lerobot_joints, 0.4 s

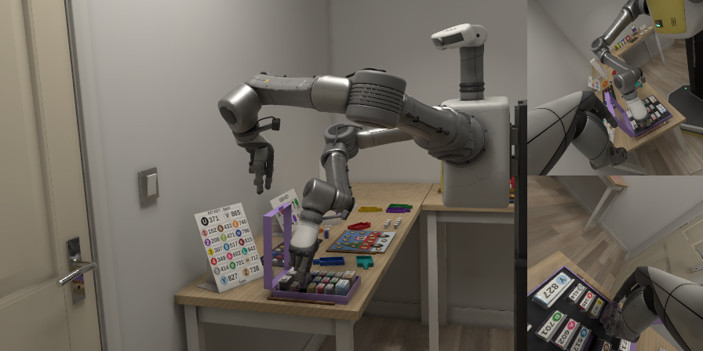R joints 85 11 -98 100 51 -45 32, 487 227 65, 19 -15 -97, 5 99 -14, 17, tips 15 28 134, 16 74 135, 7 48 68, -12 46 60. L joints 85 96 -73 106 139 -73 -60, 525 390 348, 1 0 -100, -8 100 0, 24, tips 14 -23 134, 17 -78 135, 7 -47 80, -11 -43 71. Torso joints 743. Base. Camera -30 1755 609, 37 -91 -16, -93 -37 -6
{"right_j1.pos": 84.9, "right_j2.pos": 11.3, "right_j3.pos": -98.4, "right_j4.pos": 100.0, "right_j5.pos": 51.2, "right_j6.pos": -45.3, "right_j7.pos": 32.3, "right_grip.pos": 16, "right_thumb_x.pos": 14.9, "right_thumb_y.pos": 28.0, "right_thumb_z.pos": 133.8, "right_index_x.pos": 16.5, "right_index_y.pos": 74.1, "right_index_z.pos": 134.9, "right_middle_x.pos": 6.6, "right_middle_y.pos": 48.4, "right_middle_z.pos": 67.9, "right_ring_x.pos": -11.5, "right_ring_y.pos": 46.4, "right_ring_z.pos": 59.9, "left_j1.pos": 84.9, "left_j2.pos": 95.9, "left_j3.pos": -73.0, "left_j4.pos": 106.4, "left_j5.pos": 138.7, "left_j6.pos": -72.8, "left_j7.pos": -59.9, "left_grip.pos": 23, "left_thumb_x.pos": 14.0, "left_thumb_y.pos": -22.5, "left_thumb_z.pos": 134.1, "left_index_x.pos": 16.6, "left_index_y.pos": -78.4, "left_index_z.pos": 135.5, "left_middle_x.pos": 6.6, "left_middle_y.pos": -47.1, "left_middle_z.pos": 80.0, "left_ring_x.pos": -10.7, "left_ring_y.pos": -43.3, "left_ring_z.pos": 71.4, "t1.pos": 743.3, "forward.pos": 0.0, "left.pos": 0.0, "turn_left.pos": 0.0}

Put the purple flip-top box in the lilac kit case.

{"right_j1.pos": 83.4, "right_j2.pos": 10.7, "right_j3.pos": -99.1, "right_j4.pos": 98.8, "right_j5.pos": 49.8, "right_j6.pos": -44.8, "right_j7.pos": 32.1, "right_grip.pos": 2, "right_thumb_x.pos": 14.8, "right_thumb_y.pos": 39.8, "right_thumb_z.pos": 131.1, "right_index_x.pos": 17.9, "right_index_y.pos": 62.4, "right_index_z.pos": 132.0, "right_middle_x.pos": 6.6, "right_middle_y.pos": 47.7, "right_middle_z.pos": 68.0, "right_ring_x.pos": -11.5, "right_ring_y.pos": 45.9, "right_ring_z.pos": 60.4, "left_j1.pos": 84.9, "left_j2.pos": 95.9, "left_j3.pos": -73.0, "left_j4.pos": 106.4, "left_j5.pos": 138.7, "left_j6.pos": -72.8, "left_j7.pos": -59.9, "left_grip.pos": 23, "left_thumb_x.pos": 13.4, "left_thumb_y.pos": -22.1, "left_thumb_z.pos": 134.1, "left_index_x.pos": 16.6, "left_index_y.pos": -78.1, "left_index_z.pos": 135.4, "left_middle_x.pos": 6.5, "left_middle_y.pos": -47.3, "left_middle_z.pos": 80.3, "left_ring_x.pos": -10.7, "left_ring_y.pos": -43.2, "left_ring_z.pos": 71.4, "t1.pos": 743.4, "forward.pos": 0.2, "left.pos": 0.0, "turn_left.pos": 0.0}
